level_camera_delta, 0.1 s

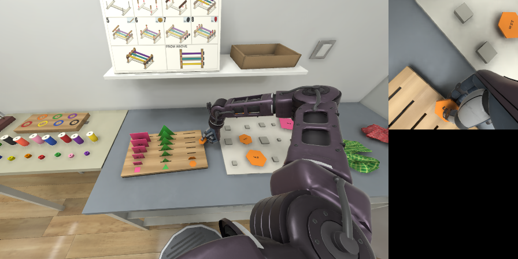R 47 504 401, -69 72 -10, 71 69 10, 0, tips 12 32 104, 19 44 105, 5 43 104, -8 35 47, -18 35 43. Base. Head -28 47. Camera 557, 0 73 68, 100 0 0

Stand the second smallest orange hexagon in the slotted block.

R500495500t500506498i500498499m500499500r499501499l500500500 E500500
